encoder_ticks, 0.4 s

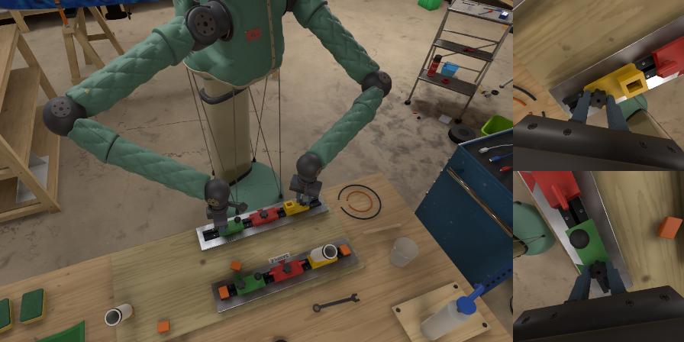R joints 35 85 -66 118 -110 66 -20, 523 -547 70, 0 -1 -100, 83 -56 0, 28. L joints 65 5 -91 89 -115 86 20, 652 -243 71, 0 0 -100, -90 -43 0, 28. Torso joints 889. Base. Camera 1075 -866 1124, -48 43 -76, 67 74 -1
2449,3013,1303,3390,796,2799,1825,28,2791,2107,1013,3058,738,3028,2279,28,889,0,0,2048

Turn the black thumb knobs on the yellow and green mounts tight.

2424,3011,1329,3387,801,2800,2418,1,2846,2103,948,3058,793,2973,1734,0,888,0,0,2048
